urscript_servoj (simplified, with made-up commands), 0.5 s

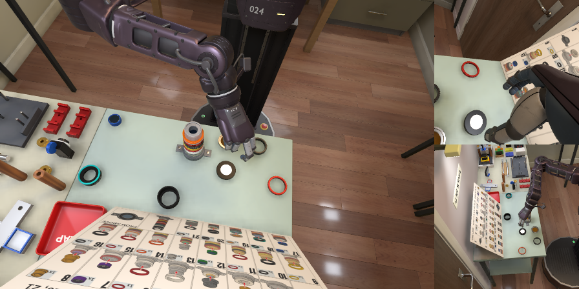R joints 87 43 -92 122 61 -59 44, 453 -29 146, -1 0 -100, 73 68 -1, 63, tips 12 2 104, 20 77 106, 6 77 105, -8 34 55, -18 32 50. Torso joints 663. Base. Camera 712 -69 621, -46 0 -89, -16 98 8
servoj([1.5145, 0.7542, -1.6099, 2.1351, 1.0703, -1.0306, 0.7620])
rq_move(57)
set_thumb([0.012, 0.002, 0.104])
set_index([0.020, 0.077, 0.106])
set_middle([0.006, 0.077, 0.105])
set_ring([-0.008, 0.034, 0.055])
set_little([-0.018, 0.032, 0.050])
set_torso([0.663])
set_base([0.000, 0.000, 0.0000])

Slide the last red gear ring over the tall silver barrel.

servoj([1.3723, 0.3890, -1.6718, 1.8252, 0.8641, -0.9831, 0.8669])
set_middle([0.005, 0.077, 0.105])
set_torso([0.664])
